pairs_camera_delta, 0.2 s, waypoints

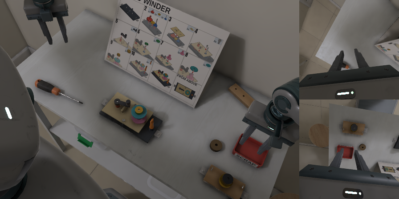R 302 133 778, -3 53 85, -84 -47 27, 44. L -340 -224 981, -3 53 85, 98 -15 13, 44. Base. Camera 850, 3 -53 -85

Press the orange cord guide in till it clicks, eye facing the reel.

done
